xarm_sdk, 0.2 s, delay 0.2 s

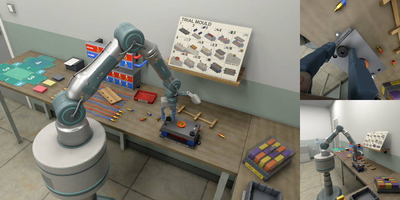R 543 -221 118, 6 -6 -100, 70 -71 8, 41. Camera -377 -811 1059, 62 51 -60, 65 -76 2
arm.set_servo_cartesian([542.5, -221.3, 117.6, 175.3, 0.1, 44.4])
arm.set_gripper_position(384)

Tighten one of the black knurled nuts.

arm.set_servo_cartesian([547.4, -204.1, 117.8, 174.8, -0.1, 99.8])
